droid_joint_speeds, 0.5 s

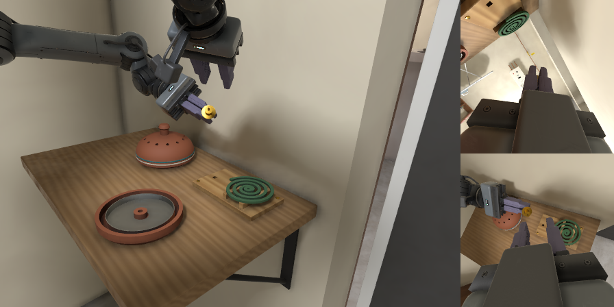R joints 114 27 -118 107 -32 -17 139, 596 1 251, 60 45 -67, 51 -85 -12, 32. L joints 62 27 -56 47 -62 40 158, 655 95 150, 13 -96 -25, 74 -8 66, 7. Torso joints 449. Base. Camera 243 -406 335, 64 66 -39, 73 -68 3

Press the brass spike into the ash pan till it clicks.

[-0.20, -0.13, -0.08, -0.08, 0.57, -0.29, -0.45, 0.66, -0.04, -0.10, 0.15, -0.22, -0.24, 0.41, 0.05, 1.00, -0.001, 0.000, 0.000, 0.000]
